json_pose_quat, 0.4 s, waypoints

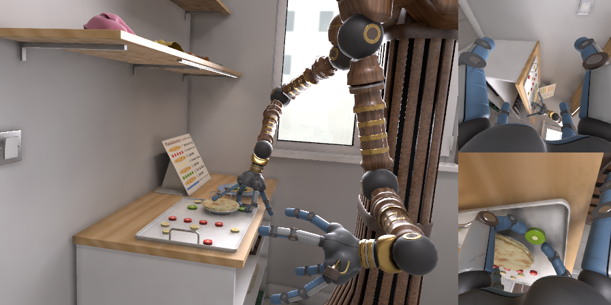R 459 -157 9, 24 16 -96, -55 83 0, 49, tips 0 -34 164, 146 0 158, 0 34 164, -146 0 157. L 239 560 143, 92 -31 -25, 39 62 68, 195, tips 0 110 179, 110 0 179, 0 -110 179, -110 0 179. Base. Camera 213 1417 512, 20 -97 -16, -98 -21 5
{"right": {"position": [0.459, -0.157, 0.009], "rotation": [0.141, -0.286, 0.947, 0.044], "gripper": 0.049, "thumb": [0.000, -0.034, 0.164], "index": [0.146, 0.000, 0.158], "middle": [0.000, 0.034, 0.164], "ring": [-0.146, 0.000, 0.157]}, "left": {"position": [0.239, 0.560, 0.143], "rotation": [0.596, 0.412, 0.676, 0.137], "gripper": 0.195, "thumb": [0.000, 0.110, 0.179], "index": [0.110, 0.000, 0.179], "middle": [0.000, -0.110, 0.179], "ring": [-0.110, 0.000, 0.179]}, "base": [0.000, 0.000, 0.000]}

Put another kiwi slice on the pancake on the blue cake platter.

{"right": {"position": [0.458, -0.157, 0.003], "gripper": 0.047, "thumb": [0.000, -0.032, 0.163], "middle": [0.000, 0.032, 0.163]}, "left": {"position": [0.239, 0.561, 0.143], "rotation": [0.596, 0.411, 0.675, 0.137]}}
